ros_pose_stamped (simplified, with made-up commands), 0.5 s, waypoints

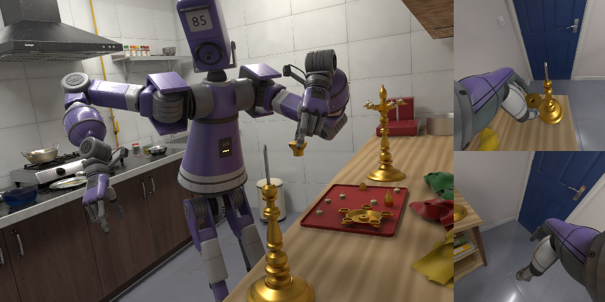R 202 -456 172, 14 21 -97, 82 -57 0, 52, tips 15 1 124, 15 93 125, 7 43 75, -10 40 66. L 514 -47 343, -19 -28 -94, -82 57 0, 22, tips 18 -21 124, 19 -72 126, 6 -45 63, -10 -43 56. Base. Camera 1151 -591 505, -86 46 -19, 49 86 -12
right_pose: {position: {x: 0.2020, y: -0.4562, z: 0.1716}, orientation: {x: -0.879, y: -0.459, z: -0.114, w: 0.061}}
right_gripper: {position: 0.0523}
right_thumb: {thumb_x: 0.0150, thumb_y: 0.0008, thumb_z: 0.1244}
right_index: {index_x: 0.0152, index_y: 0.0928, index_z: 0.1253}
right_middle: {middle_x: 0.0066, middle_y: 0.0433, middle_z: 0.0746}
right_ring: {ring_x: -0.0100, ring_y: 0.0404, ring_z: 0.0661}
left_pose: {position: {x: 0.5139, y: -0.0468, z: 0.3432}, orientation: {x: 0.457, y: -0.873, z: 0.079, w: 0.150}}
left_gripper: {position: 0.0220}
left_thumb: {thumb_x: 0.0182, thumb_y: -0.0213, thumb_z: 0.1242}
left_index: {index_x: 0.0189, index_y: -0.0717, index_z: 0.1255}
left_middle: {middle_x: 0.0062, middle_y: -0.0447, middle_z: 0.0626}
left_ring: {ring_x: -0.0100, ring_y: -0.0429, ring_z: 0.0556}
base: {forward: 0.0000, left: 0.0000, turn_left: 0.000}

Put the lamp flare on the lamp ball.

right_pose: {position: {x: 0.2018, y: -0.4563, z: 0.1716}, orientation: {x: -0.879, y: -0.459, z: -0.115, w: 0.061}}
right_gripper: {position: 0.0520}
right_thumb: {thumb_x: 0.0149, thumb_y: 0.0013, thumb_z: 0.1252}
right_index: {index_x: 0.0149, index_y: 0.0929, index_z: 0.1255}
right_middle: {middle_x: 0.0066, middle_y: 0.0433, middle_z: 0.0747}
right_ring: {ring_x: -0.0100, ring_y: 0.0404, ring_z: 0.0662}
left_pose: {position: {x: 0.5631, y: -0.1462, z: 0.4146}, orientation: {x: 0.449, y: -0.877, z: 0.084, w: 0.150}}
left_gripper: {position: 0.0070}
left_thumb: {thumb_x: 0.0226, thumb_y: -0.0575, thumb_z: 0.1111}
left_index: {index_x: 0.0202, index_y: -0.0369, index_z: 0.1120}
left_middle: {middle_x: 0.0061, middle_y: -0.0450, middle_z: 0.0633}
left_ring: {ring_x: -0.0099, ring_y: -0.0429, ring_z: 0.0556}
base: {forward: -0.0001, left: 0.0001, turn_left: 0.000}
